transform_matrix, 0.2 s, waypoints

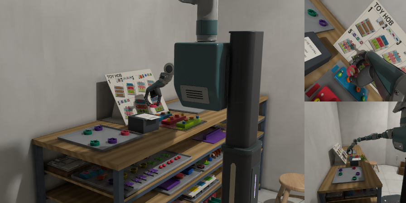R 584 -418 104, -1 0 -100, 97 26 -1, 34, tips 15 22 124, 24 71 125, 6 70 125, -10 42 56, -22 42 51. Base. Camera -500 1061 484, 58 -79 -20, -80 -59 0
matrix: -0.258 0.966 -0.015 0.584 0.966 0.258 -0.001 -0.418 0.003 -0.014 -1.000 0.104; gripper: 0.034; thumb: 0.015 0.022 0.124; index: 0.024 0.071 0.125; middle: 0.006 0.070 0.125; ring: -0.010 0.042 0.056; little: -0.022 0.042 0.051
base: 0.000 0.000 0.000

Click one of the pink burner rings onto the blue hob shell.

matrix: -0.338 0.941 -0.012 0.579 0.941 0.338 -0.005 -0.466 0.000 -0.013 -1.000 0.086; gripper: 0.019; thumb: 0.017 0.048 0.116; index: 0.022 0.056 0.122; middle: 0.006 0.058 0.121; little: -0.021 0.041 0.051
